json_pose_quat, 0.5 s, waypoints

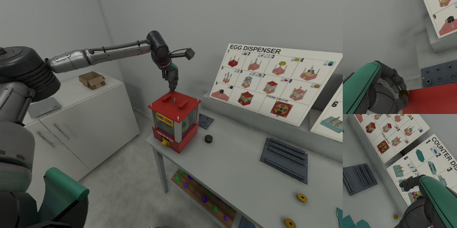R 457 -440 1088, -1 1 -100, 96 26 -1, 96, tips 15 -12 123, 24 106 124, 6 106 126, -10 41 66, -22 39 60. L 604 264 1030, -3 2 -100, -99 -14 3, 10, tips 16 -35 123, 23 -59 124, 5 -61 124, -10 -40 61, -21 -39 55. Base. Head 25 34. Camera 131 38 1310, 68 35 -65, 42 -91 -5
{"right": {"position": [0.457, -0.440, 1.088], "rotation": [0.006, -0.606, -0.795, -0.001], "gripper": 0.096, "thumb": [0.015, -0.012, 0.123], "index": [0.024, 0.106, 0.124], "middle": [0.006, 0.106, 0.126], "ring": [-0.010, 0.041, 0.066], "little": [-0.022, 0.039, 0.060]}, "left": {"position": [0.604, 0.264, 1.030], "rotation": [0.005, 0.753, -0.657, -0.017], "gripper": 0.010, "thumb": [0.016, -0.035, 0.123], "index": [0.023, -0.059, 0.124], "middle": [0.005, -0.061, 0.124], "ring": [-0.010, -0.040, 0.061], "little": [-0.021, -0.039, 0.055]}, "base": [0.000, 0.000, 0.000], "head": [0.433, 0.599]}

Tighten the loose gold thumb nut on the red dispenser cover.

{"right": {"position": [0.459, -0.440, 1.087], "rotation": [0.007, -0.606, -0.795, -0.001], "ring": [-0.010, 0.041, 0.065], "little": [-0.021, 0.039, 0.060]}, "left": {"position": [0.605, 0.261, 1.026], "rotation": [0.013, 0.338, -0.941, -0.010], "gripper": 0.000, "thumb": [0.016, -0.043, 0.121], "index": [0.023, -0.056, 0.123], "middle": [0.006, -0.058, 0.124], "ring": [-0.010, -0.042, 0.057], "little": [-0.021, -0.040, 0.053]}, "head": [0.431, 0.599]}
